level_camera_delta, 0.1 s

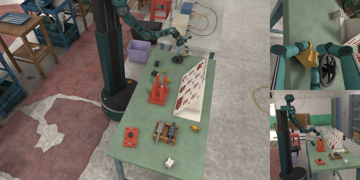R 445 1193 1497, 34 53 -77, -69 -42 -59, 27, tips 0 -25 152, 11 6 147, -25 14 152. Base. Camera 1233, -2 75 66, 100 2 0

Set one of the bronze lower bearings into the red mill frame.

R499500502487491494485t500511496i500500500m517491493 B500500500
